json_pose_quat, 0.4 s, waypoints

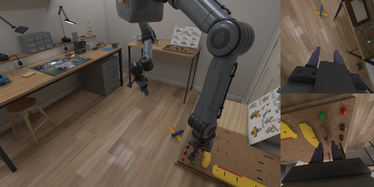R 134 -524 886, 35 29 -89, -64 77 0, 28. L 48 -10 922, 34 4 -94, 11 -99 0, 48. Base. Camera -323 -897 1534, 30 78 -55, 94 -35 1
{"right": {"position": [0.134, -0.524, 0.886], "rotation": [0.221, -0.331, 0.914, 0.078], "gripper": 0.028}, "left": {"position": [0.048, -0.010, 0.922], "rotation": [0.011, -0.983, -0.054, -0.175], "gripper": 0.048}, "base": [0.000, 0.000, 0.000]}

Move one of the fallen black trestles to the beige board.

{"right": {"position": [0.135, -0.524, 0.870], "rotation": [0.217, -0.330, 0.915, 0.082]}}
